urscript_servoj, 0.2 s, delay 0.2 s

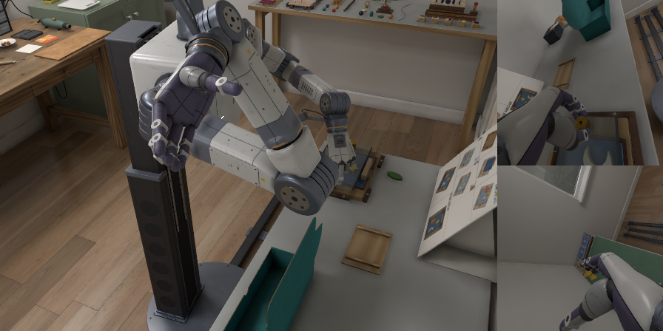R joints 79 13 14 131 108 107 -96, 301 -534 644, 66 -75 5, -62 -58 -53, 96, tips 15 -12 123, 21 106 124, 4 106 125, -13 107 122, -28 104 102. L joints 15 56 -39 123 64 -57 -22, 391 173 53, 0 1 -100, -40 92 1, 18, tips 15 -30 124, 24 -62 125, 7 -65 125, -10 -43 56, -22 -41 51. Torso joints 720. Base. Camera 524 -985 940, -27 76 -59, 95 31 -3
servoj([1.3806, 0.2248, 0.2462, 2.2908, 1.8827, 1.8634, -1.6686]) # right
rq_move(0) # right
set_thumb([0.015, -0.012, 0.123]) # right
set_index([0.021, 0.106, 0.124]) # right
set_middle([0.004, 0.106, 0.125]) # right
set_ring([-0.013, 0.107, 0.122]) # right
set_little([-0.028, 0.104, 0.102]) # right
servoj([0.2622, 0.9782, -0.6846, 2.1408, 1.1156, -1.0031, -0.3785]) # left
rq_move(206) # left
set_thumb([0.015, -0.030, 0.124]) # left
set_index([0.024, -0.062, 0.125]) # left
set_middle([0.007, -0.065, 0.125]) # left
set_ring([-0.010, -0.043, 0.056]) # left
set_little([-0.022, -0.041, 0.051]) # left
set_torso([0.720])
set_base([0.000, 0.000, 0.0000])

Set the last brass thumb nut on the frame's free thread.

servoj([0.5770, 0.8226, -0.8507, 1.8305, 1.5826, -1.4709, -1.3578]) # left
rq_move(245) # left
set_thumb([0.015, -0.048, 0.118]) # left
set_index([0.022, -0.055, 0.123]) # left
set_middle([0.006, -0.054, 0.121]) # left
set_little([-0.021, -0.041, 0.052]) # left
set_base([0.000, 0.000, 0.0002])
